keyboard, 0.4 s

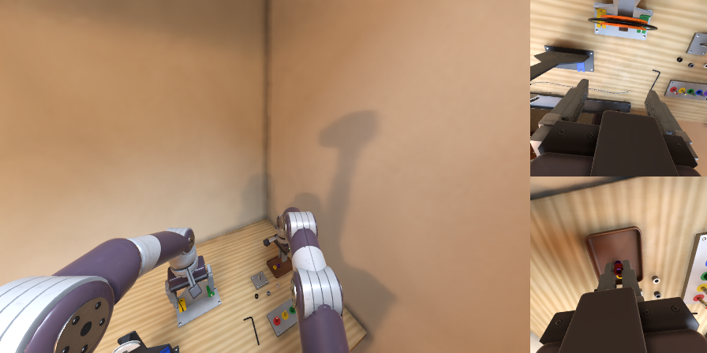R 88 755 601, 0 100 -2, 52 -2 -86, 15. L -220 571 324, 0 100 0, 90 0 44, 94. Base. Camera 820, 0 45 89, 100 0 0

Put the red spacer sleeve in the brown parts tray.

R> f13 w3 x5
